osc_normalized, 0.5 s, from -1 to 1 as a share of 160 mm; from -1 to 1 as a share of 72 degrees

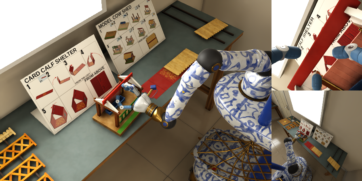R 495 475 163, 97 14 18, 18 3 -98, 56, tips 0 -36 137, 31 18 137, -31 18 137. Base. Camera -174 1122 1207, 44 -49 -75, -74 -67 0

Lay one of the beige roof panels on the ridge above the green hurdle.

[-0.271, -0.036, 0.225, 0.000, 0.000, 0.000, 0.22, 0.000, 0.000, 0.000, 0.000, 0.000, 0.000, 0.000, 0.000, 0.000, 0.000, 0.000, 0.000]
